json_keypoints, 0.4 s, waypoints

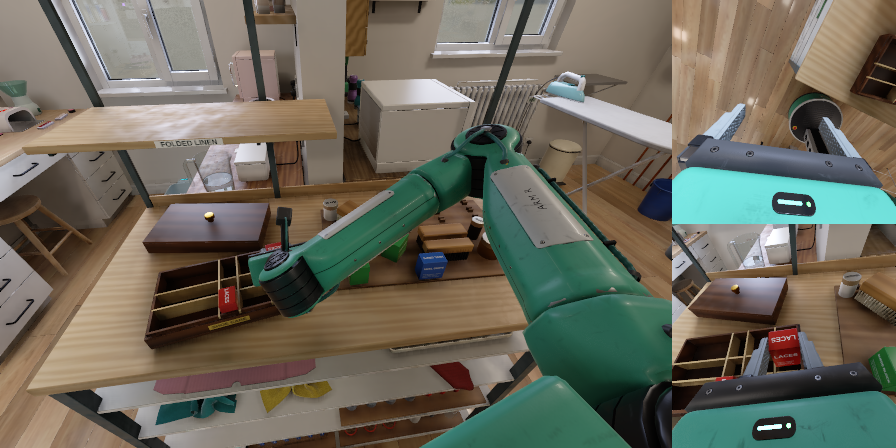R 573 -78 120, 87 -3 -50, -4 -100 0, 42. L 513 439 267, 0 0 -100, 0 -100 0, 110. Base. Head -23 39. Camera 134 -31 541, 71 -30 -63, -38 -92 0
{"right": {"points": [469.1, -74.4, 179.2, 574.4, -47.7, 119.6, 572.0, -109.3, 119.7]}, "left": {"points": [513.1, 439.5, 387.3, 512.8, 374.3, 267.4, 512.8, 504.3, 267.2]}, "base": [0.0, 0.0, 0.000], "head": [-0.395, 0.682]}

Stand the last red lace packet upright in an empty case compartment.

{"right": {"points": [463.0, -67.4, 162.9, 570.6, -48.8, 106.5, 566.6, -102.0, 106.5]}, "left": {"points": [513.2, 439.5, 387.2, 512.8, 374.4, 267.2, 512.8, 504.4, 267.1]}, "base": [0.0, 0.1, 0.001], "head": [-0.382, 0.685]}
